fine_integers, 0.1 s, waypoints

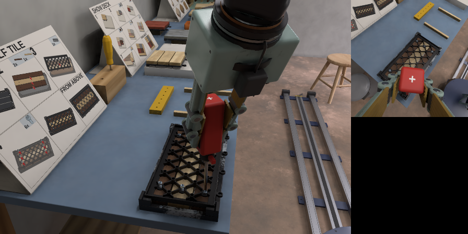R 608 286 142, 20 -37 -91, -86 -51 1, 41. Camera 563 777 452, 18 -85 -50, -98 -21 -1
60844,28615,14166,24945,-14162,5395,4121

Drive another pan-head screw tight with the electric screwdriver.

60803,28606,13708,24789,-14403,5394,3179
